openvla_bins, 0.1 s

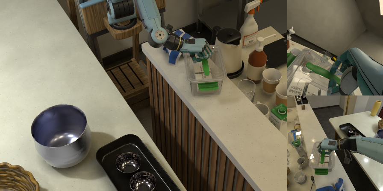R 269 -157 1897, 57 64 51, 82 -39 -43, 13, tips 15 16 107, 21 43 116, 6 43 75, -10 40 66, -21 39 60. Camera 1425, -7 -68 -73

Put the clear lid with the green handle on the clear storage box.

128 128 128 128 128 128 25 128 128 128 128 128 128 128 128 128 128 128 128 128 128 128
